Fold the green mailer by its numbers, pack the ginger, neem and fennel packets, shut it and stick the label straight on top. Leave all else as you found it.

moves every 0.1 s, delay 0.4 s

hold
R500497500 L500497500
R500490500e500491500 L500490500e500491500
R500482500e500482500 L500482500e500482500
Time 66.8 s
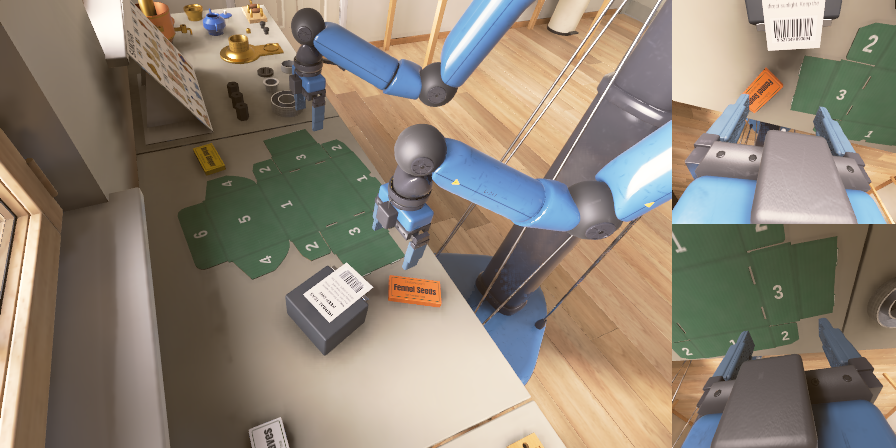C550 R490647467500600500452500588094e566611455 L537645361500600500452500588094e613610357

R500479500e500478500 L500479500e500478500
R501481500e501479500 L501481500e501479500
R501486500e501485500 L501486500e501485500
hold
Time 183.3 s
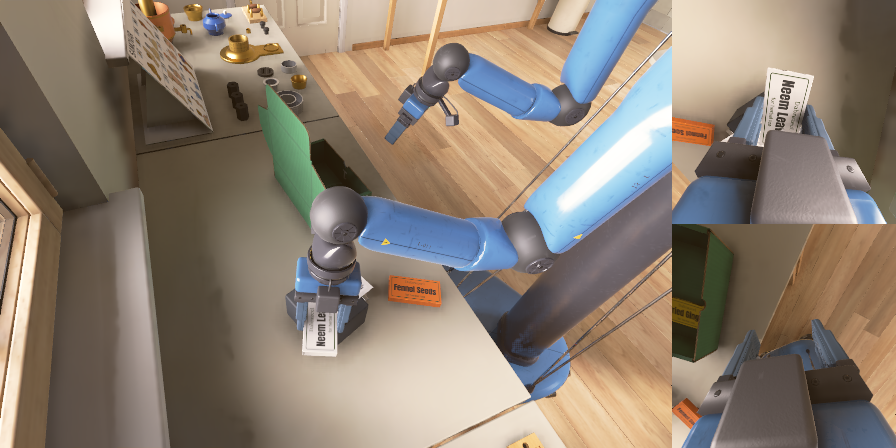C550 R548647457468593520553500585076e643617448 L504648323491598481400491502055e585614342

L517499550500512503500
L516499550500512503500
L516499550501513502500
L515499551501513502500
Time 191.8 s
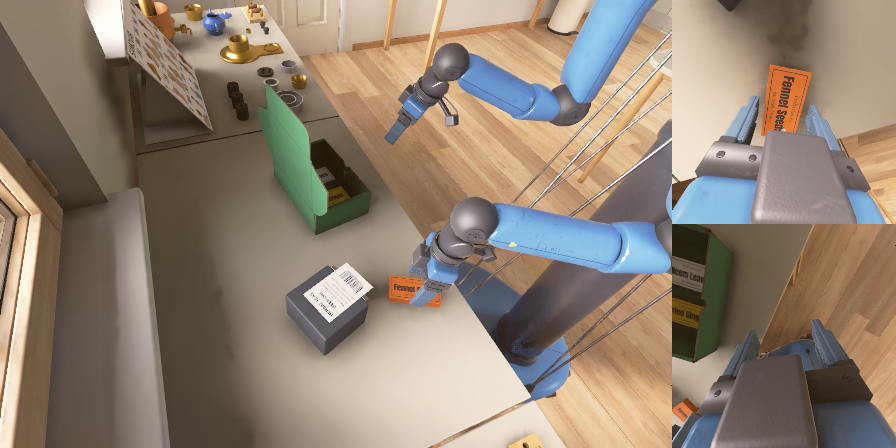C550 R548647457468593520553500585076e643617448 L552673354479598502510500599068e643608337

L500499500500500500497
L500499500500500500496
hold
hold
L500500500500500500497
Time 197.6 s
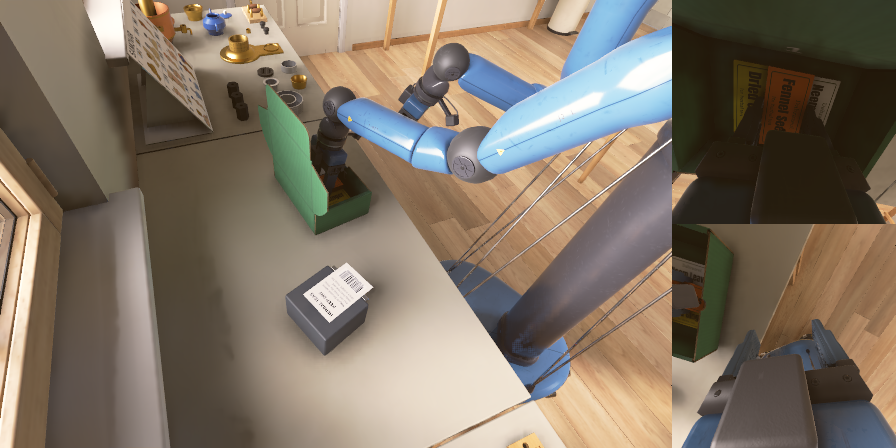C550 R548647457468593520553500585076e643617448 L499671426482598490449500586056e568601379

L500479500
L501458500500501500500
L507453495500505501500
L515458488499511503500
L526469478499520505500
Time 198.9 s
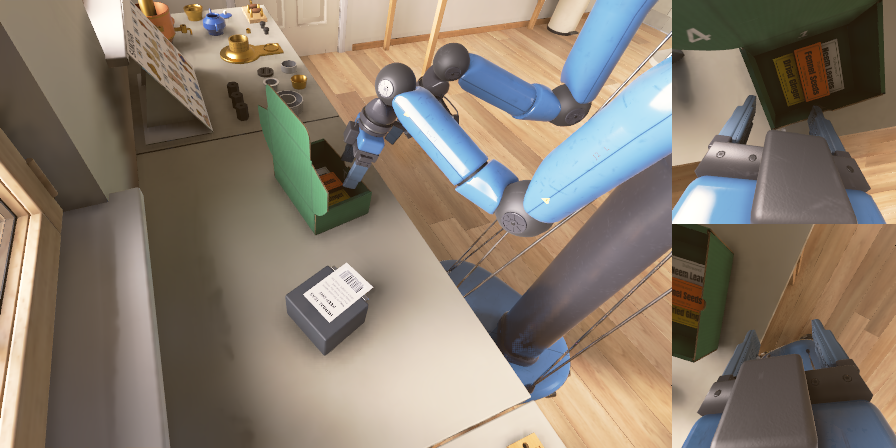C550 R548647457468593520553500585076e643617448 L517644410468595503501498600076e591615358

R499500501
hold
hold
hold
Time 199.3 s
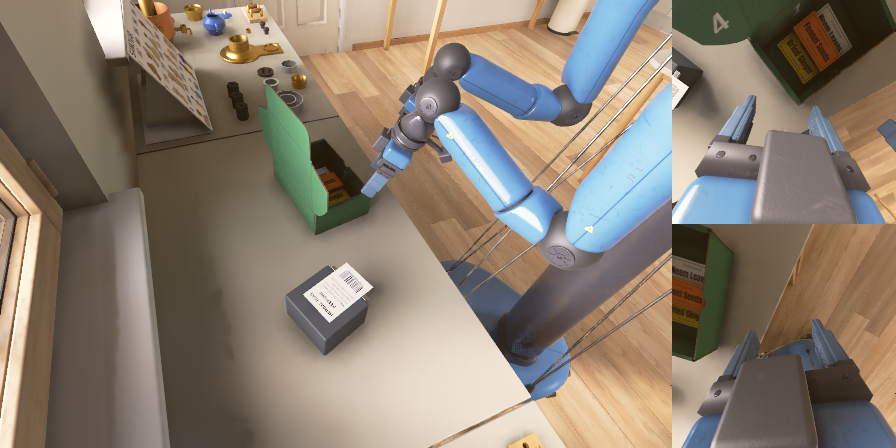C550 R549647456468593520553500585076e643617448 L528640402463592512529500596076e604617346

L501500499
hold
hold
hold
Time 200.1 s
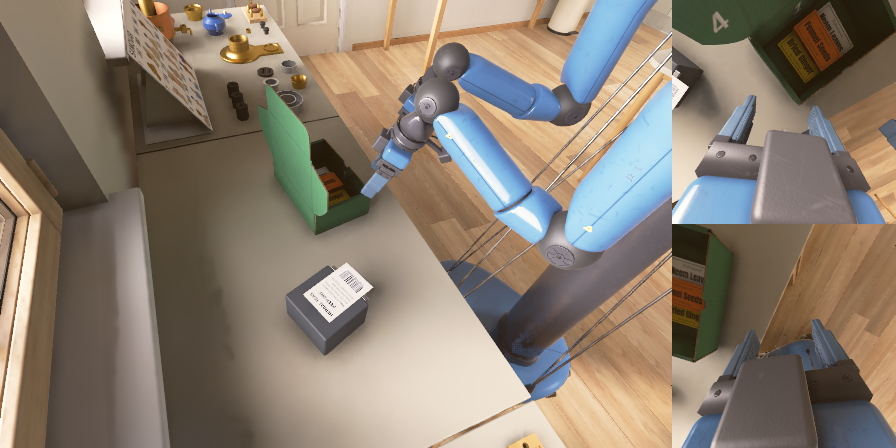C550 R548647457468593520553500585076e643617448 L528641402464593511529500596076e604617346

R501487500e501486500 L500487500e500486500
Re500493500 L500494500e500493500
R500499500
hold
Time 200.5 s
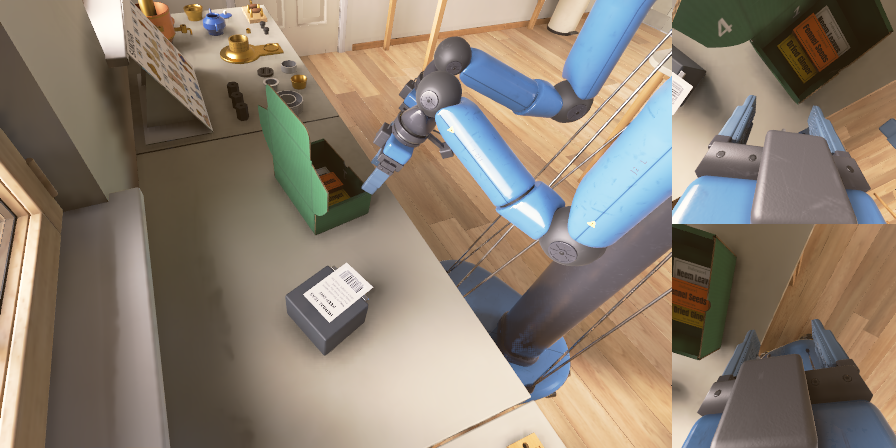C550 R548643457468593520553500585076e643613448 L528637402464593511529500596076e604613346

hold
hold
B500499502
B501493508
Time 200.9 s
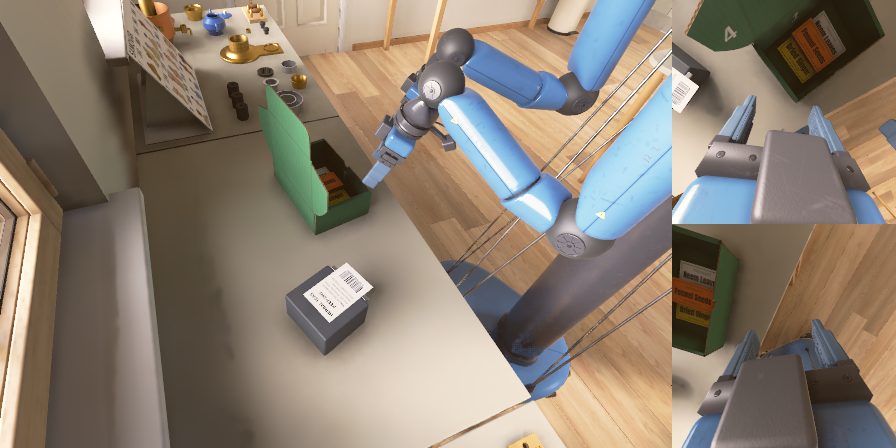C550 R548640457468593520553500585076e643609448 L528633402464593511529500596076e604609346

B503484518
B505474529
B507467538
B508460545
B510454553
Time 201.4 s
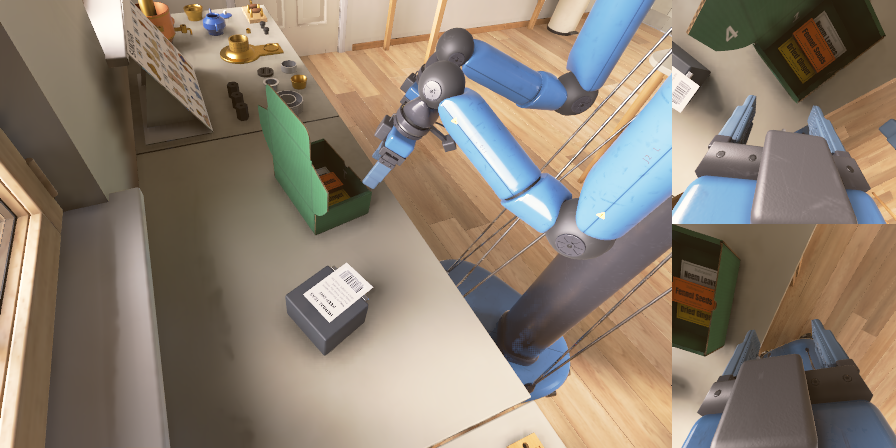C550 R548640456468593520552500585076e643609449 L528633401464593511528500596076e605609347

B511448560
B512445565
B513441568
B514439571
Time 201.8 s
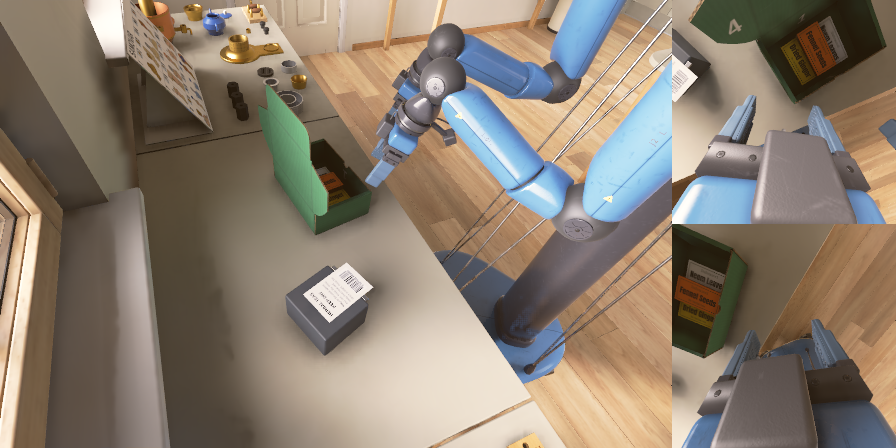C550 R542640460466593516542500591076e637609463 L529633403463593507518500598076e611609357

B515438573
B515438573
R499500499 B514439571
B513441568
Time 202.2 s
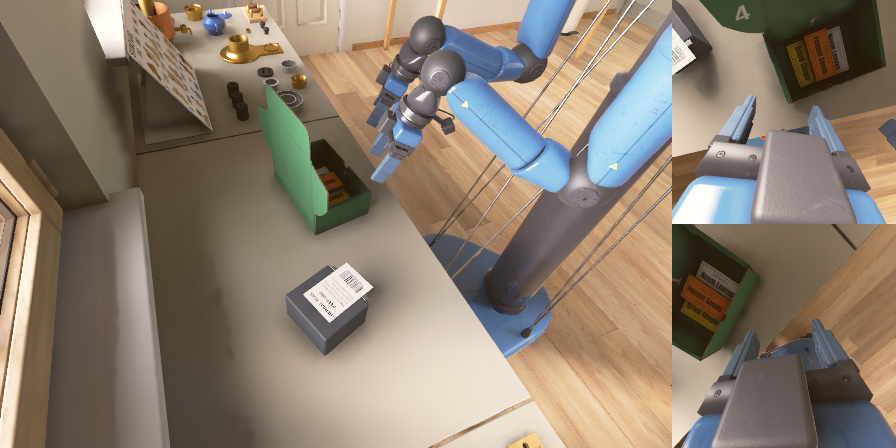C550 R532640464464593509524500597076e624609486 L530633406462593499498500600076e619609377

B513445564
B511450559
B510455553
B508461546
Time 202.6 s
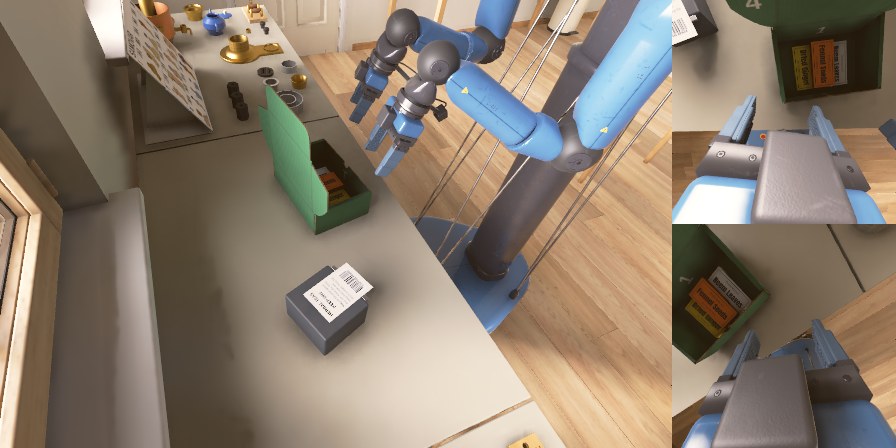C550 R518640467462593501502500600076e604609508 L529633410463593491476500597076e623609401

B506468537
B504476528
B503484519
B501493509
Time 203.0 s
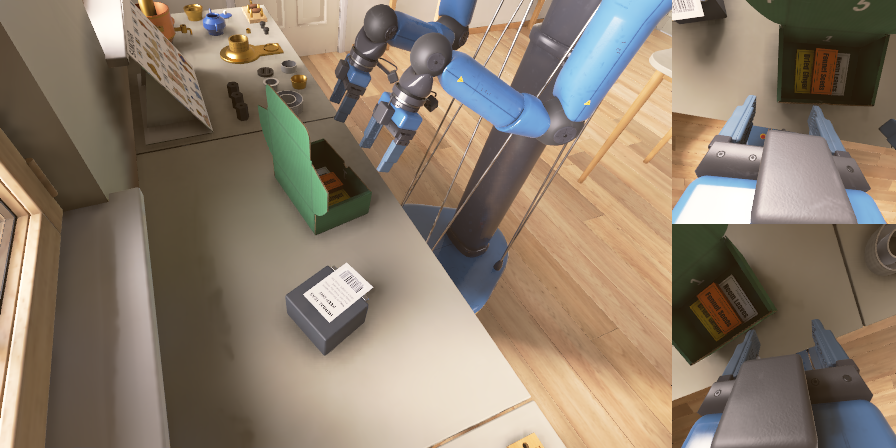C550 R507640467463593494483500599076e584609523 L528633412466593484458500591076e623609421

hold
hold
hold
hold
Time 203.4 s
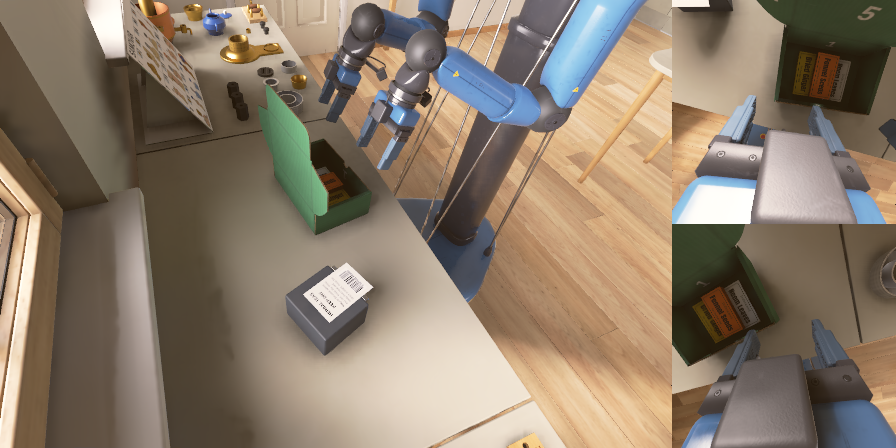C550 R502640466464593490474500597076e573609529 L528633413467593481450500587076e621609430

hold
hold
hold
hold
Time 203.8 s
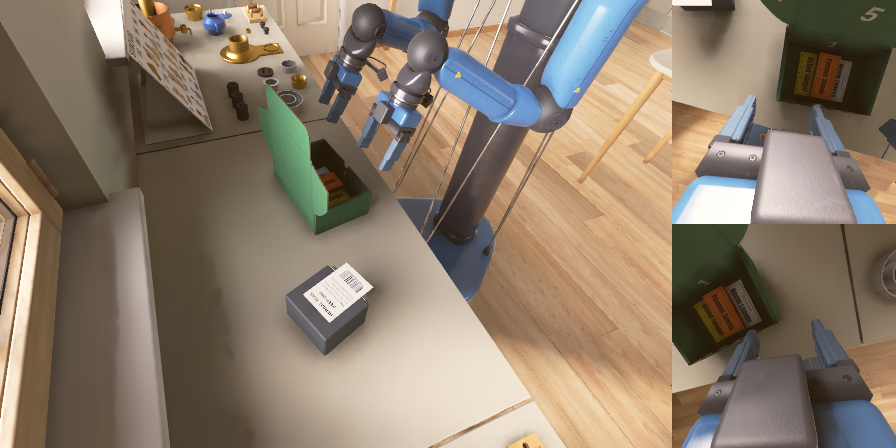C550 R502640465464593491474500597076e573609529 L529633413467593481450500586076e621609431

R488494495500485502464 L492496488498514502464
R475489491499471504500 L483492477497529504500
R470487491498466505500 L480490473496534504500
R471488491499465505500 L480490473496534504500
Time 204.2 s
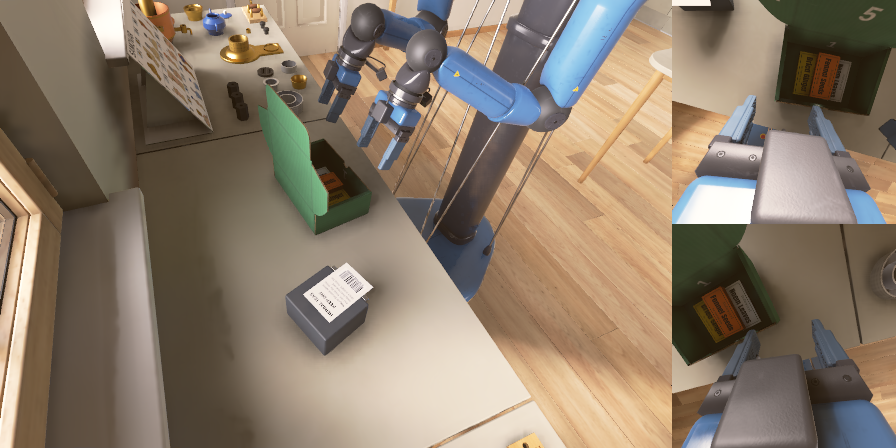C550 R502640465464593490474500597076e573609529 L528633413467593481450500586076e621609431

R472488490499465506500 L481490474496534505500
R473487490499466506500 L483490474495534505500
R474487491499466506500 L483490474495534505500
R474487491499465505500 L483491475496533504500
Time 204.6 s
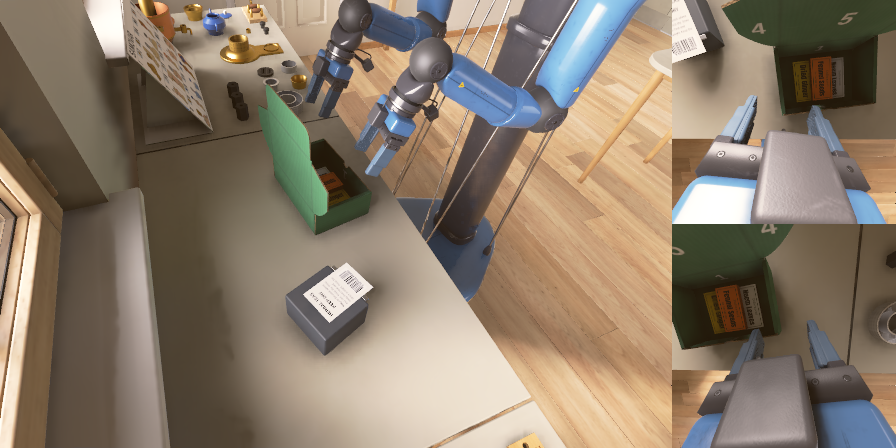C550 R493636462465591476442499582056e571609526 L522631405458590491482502598066e618609429

R473488492499465505500 L483491475496533504500
R473488492499466505500 L483491474495534504500
R474488493499466505500 L484490474495534505500
R475487493499465506500 L486490476496531505500
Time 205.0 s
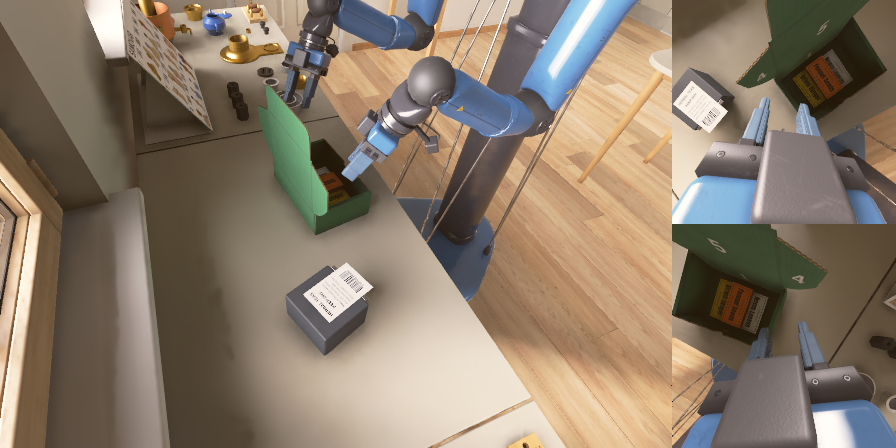C550 R481631458475588459409494542040e560609519 L514626394452587509533508594040e607608422

R476487493498465506500 L493494486497519503500
R477488495499468505500 L498498496
R486492498499481503500 L500500501500501500500
L501499501
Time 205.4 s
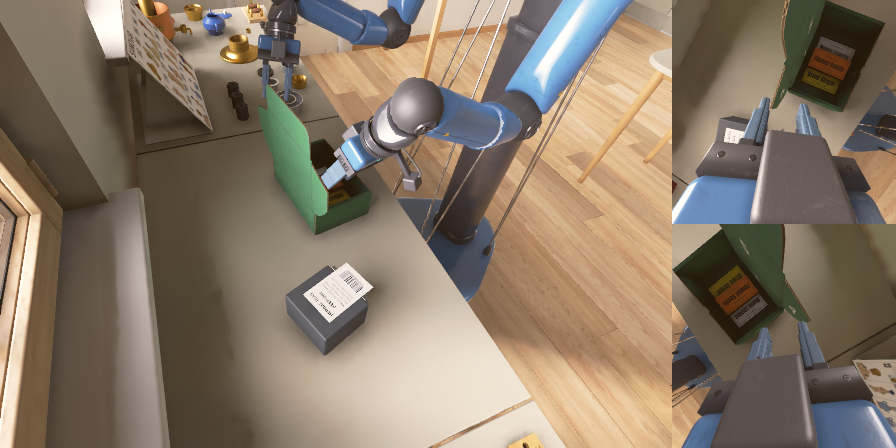C550 R469626455494586449401487490040e542605513 L507622382456585528574517565040e593602409

R501499501500499501500
R501499500 L501499500
hold
hold
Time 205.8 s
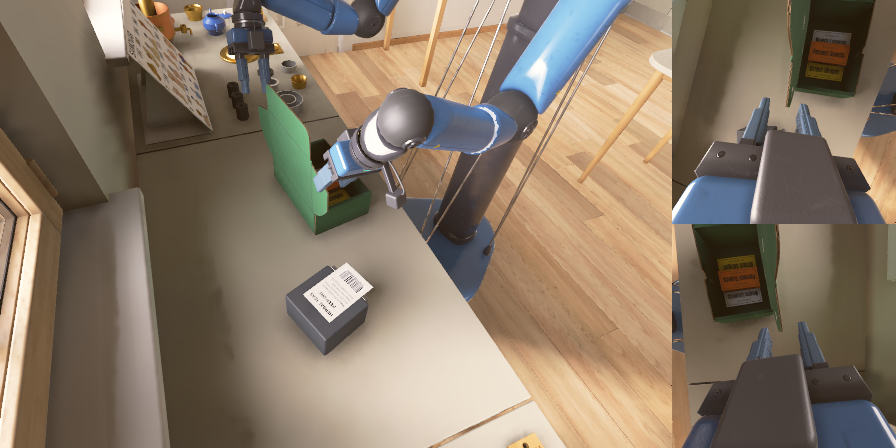C550 R460621452511585448416480450040e525597509 L504621379459585534584520551040e588598404

hold
hold
hold
hold
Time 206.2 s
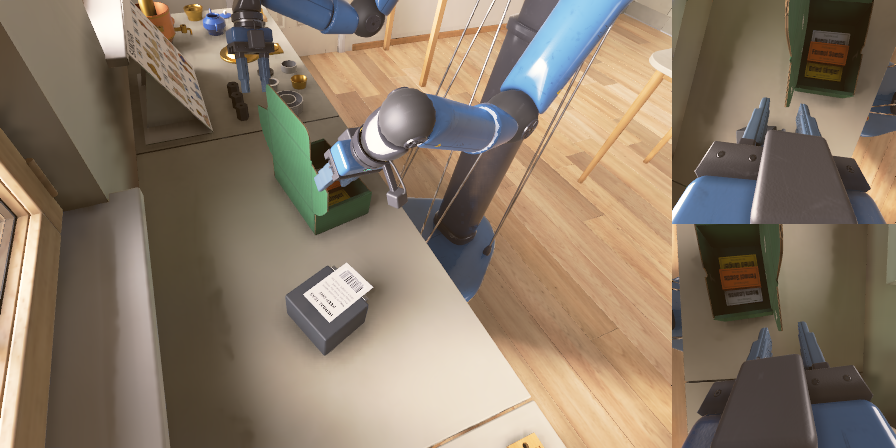C550 R460621453511585448417479449040e525597509 L505621379459585534584520551040e588598404

R504510496503500495500 L498510505503499495500
R506520491506500490500 L495520510505499490500
R506522490507500489500 L493522511506499489500
R505519491506500491500 L494519510506499490500
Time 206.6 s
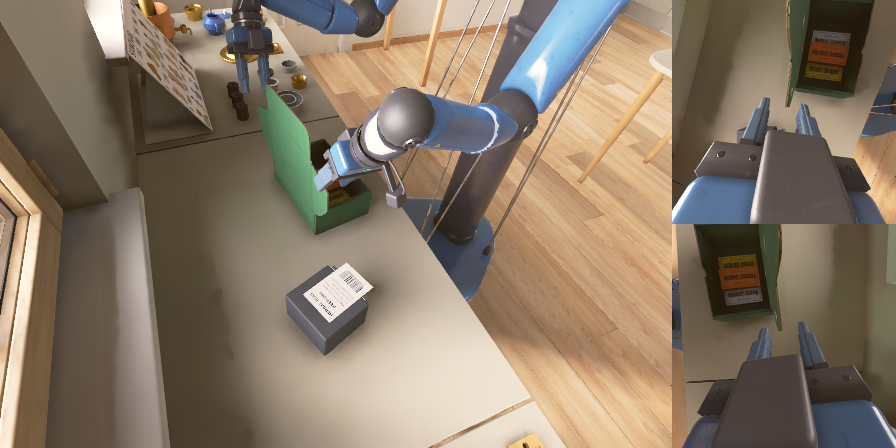C550 R460621453511585448416479449040e525597509 L505621379459585534584520551040e588598404

R505514493505500493500 L496514508504499493500
R504509496503500495500 L498509505503500495500
R503504498 L500503503
hold
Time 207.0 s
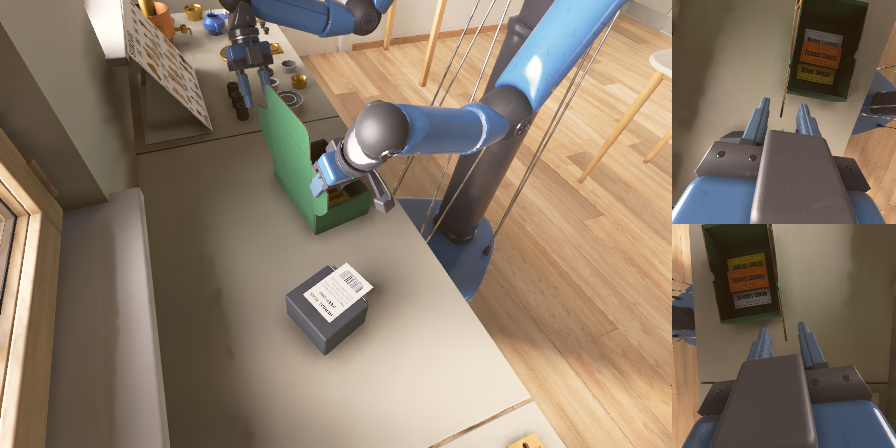C550 R462629449522586455415495448040e522594506 L502629383470587540585505553040e585596404

L500500501
hold
R500500501500500500460 L500500500500500500460
hold
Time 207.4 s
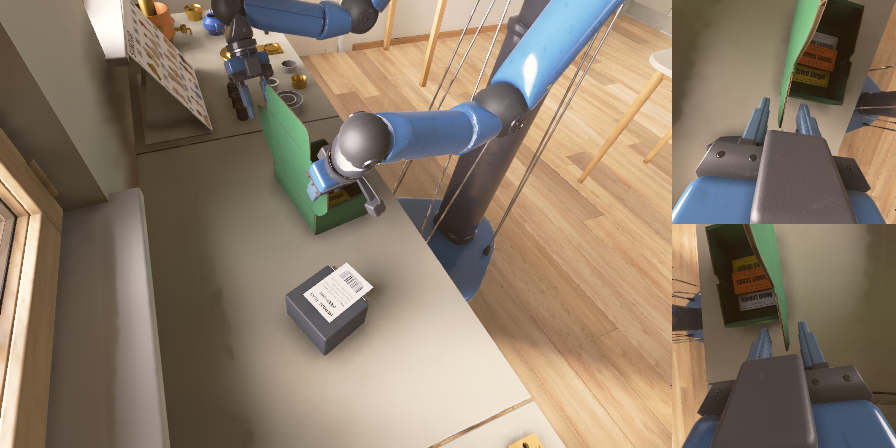C550 R464632447528586458415502448040e520592503 L502632385476587543585497553040e581594403

hold
hold
hold
hold
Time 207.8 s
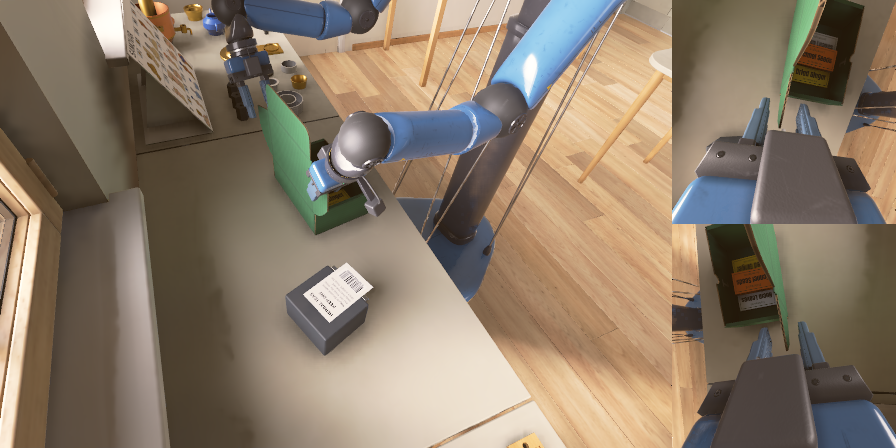C550 R464632447528587458415502448037e520592503 L501632385476587543585498553040e581595403

hold
hold
hold
hold
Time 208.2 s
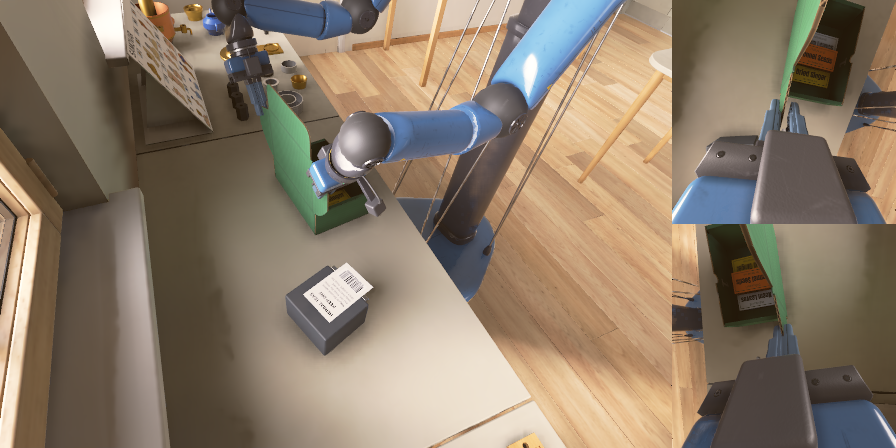C550 R464632447528587458415502448002e520592503 L501632385475587543585498553007e581595403

R504500502500512500500 L503500503500488500500
R508500503500524501500 L507500505499477501500
R512500504500527501500 L510500508499473501500
R513500504500527501500 L509500509499473502500
R513500503499528502500 L508500510499473502500
R513501502498528502500 L507501511499473503500
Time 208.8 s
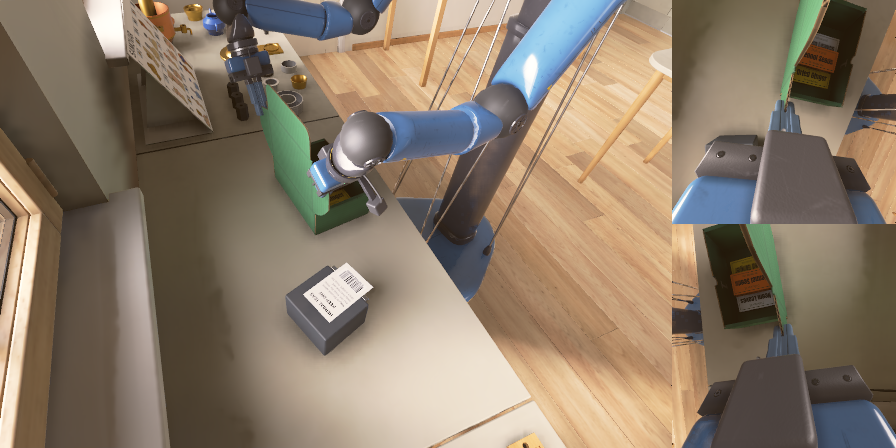C550 R464632448524587456411502454002e522594504 L502632385473587541581498559002e583596404

R513502501498527503500 L506502511498473504500
R514502500497527503500 L506502512498473505500
R514502499496527503500 L506503513499474506500
R514503499495527503500 L506503513499474506500
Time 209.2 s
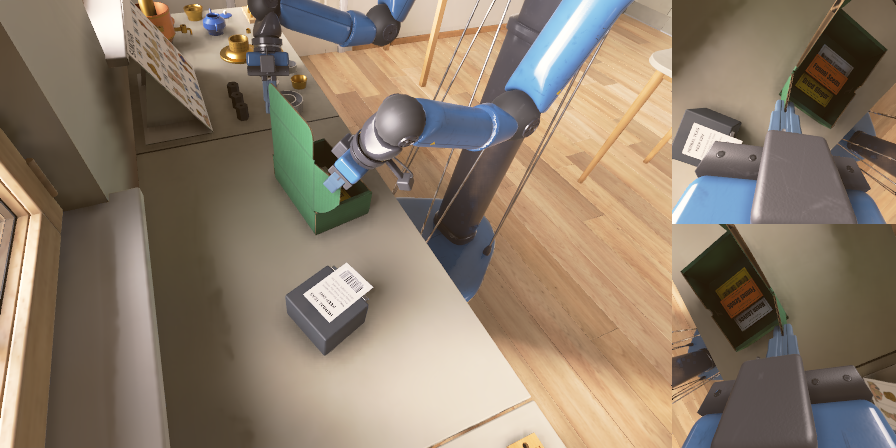C550 R469632449502586449400499495002e538603511 L506632389456587525551501586002e596604414

R514504498494527504500 L505504513499474507500
R514504498493526504500 L504505513499475509500
R512504498493522504500 L503505512500478508500
R510504498494519503500 L503504510500481507500
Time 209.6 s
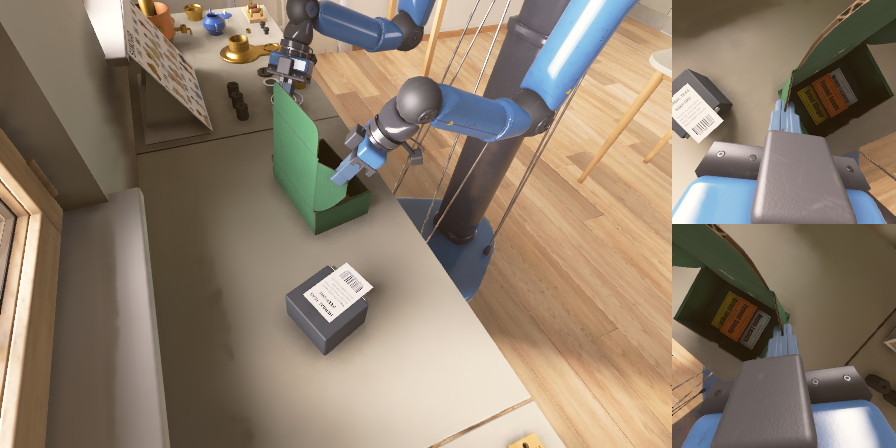C550 R475633449476583450407495537002e556608517 L509633394444583502511505599002e610608425

R508504497494517502500 L501504508501483507500
R507504497494517501500 L500504508501483507500
R508504497493516502500 L501505508501484508500
R509505498492515504500 L503506508500485510500
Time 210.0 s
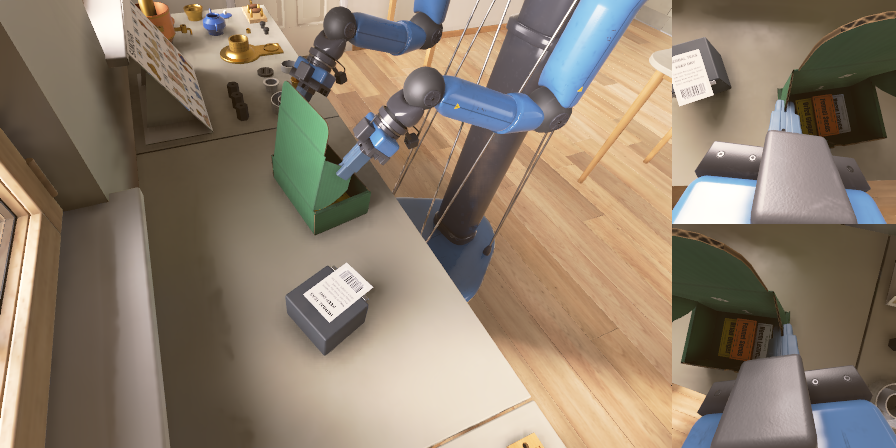C550 R481635449451575456429495570002e569609524 L511634399438576478472505596002e622609431

R510508501491512507500 L506509508497489512500
R510510504490508510500 L508511507495493514500
R510511505491504512500 L509512506493496514500
R508512506492501513500 L509513505493498514500
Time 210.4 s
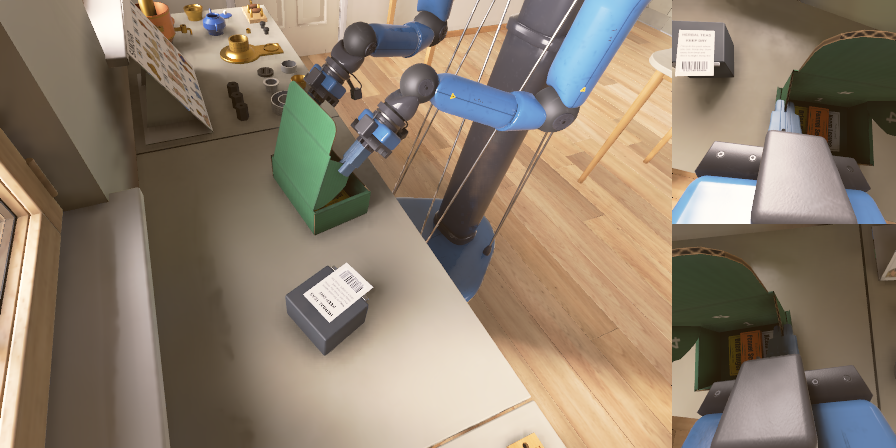C550 R484636447437569463449500586002e573609529 L511636403438569462448500585002e626609431

R507513506492501514500 L508515504492499514500
R507514505491501514500 L508516503491499515500
R506515504491500514500 L508516503491499515500
R505513503492500512500 L506514503492500513500
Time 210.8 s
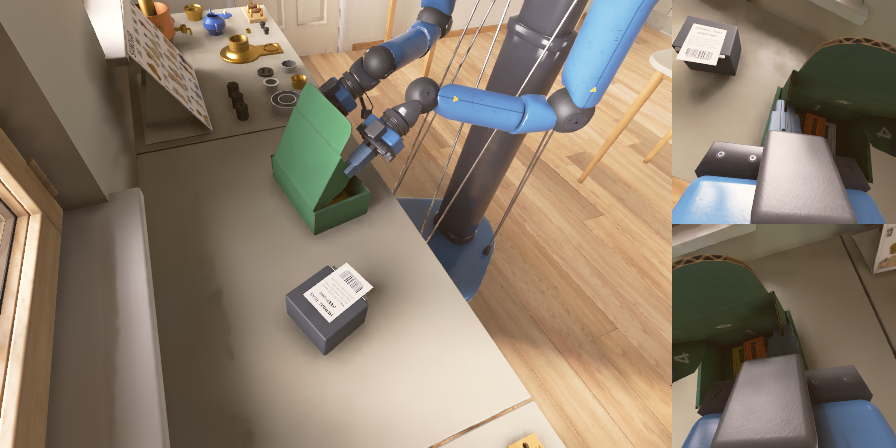C550 R488640448423552463460507591002e577608537 L514640406431553450439494579002e634609430

R504507502495500507500 L503509501496500508500
L501503500
hold
hold
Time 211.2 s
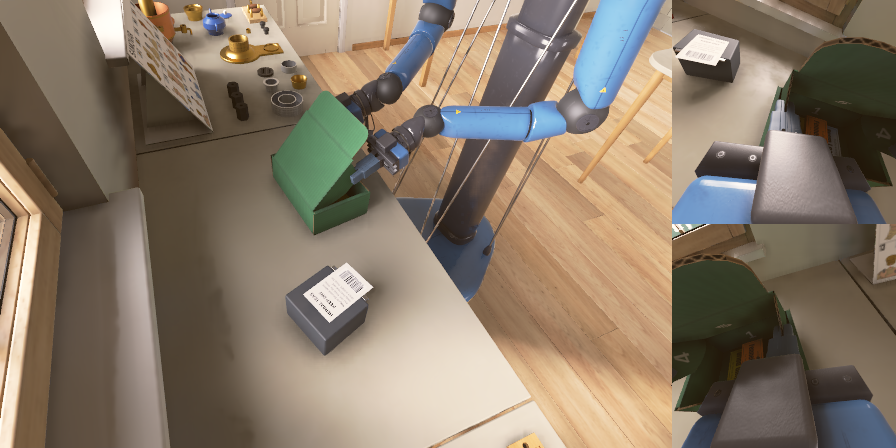C550 R492647450414528457458509590002e579607543 L517646408422529445440491580002e639608428

hold
R500500499500500500540
R500500500500500500540
R500500500500500500540
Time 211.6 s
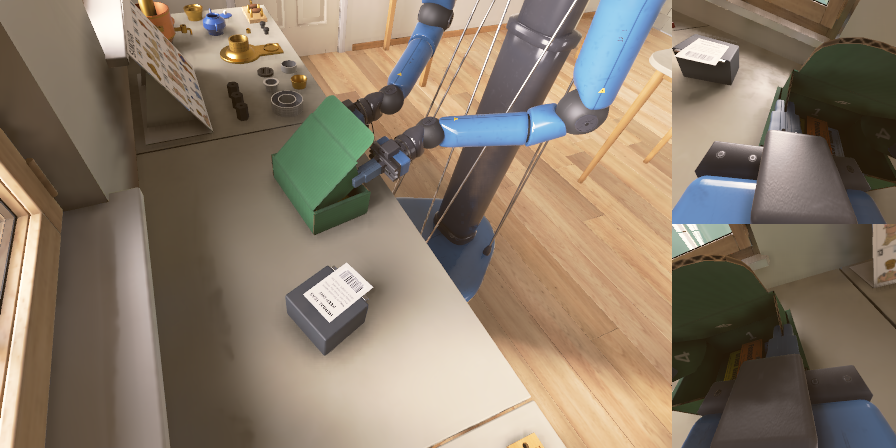C550 R493649451413521456457510590002e579607543 L518648409420521444441490580002e639608428

R500499500500500500540
R500499499500500500540
R500500500500500500540
R500500500500500500540
R500500500500500500539
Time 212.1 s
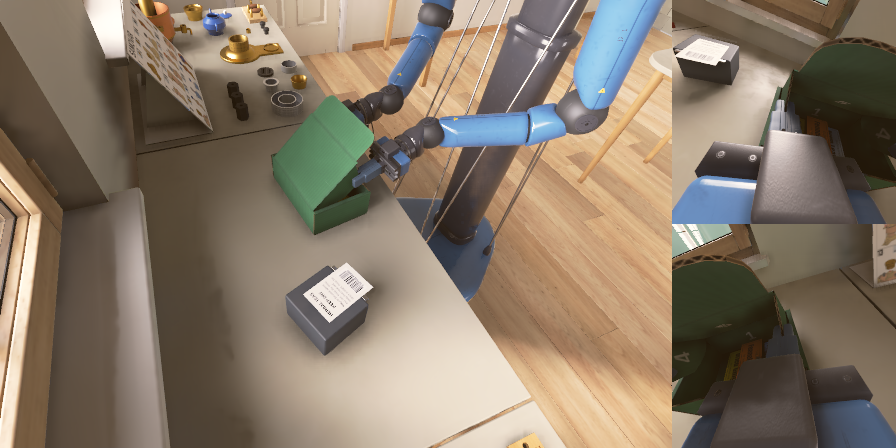C550 R493649451413521456457510590009e578607543 L518648409420521444441490580002e639608428

hold
L500501499500500500500
R503499501
R517496508
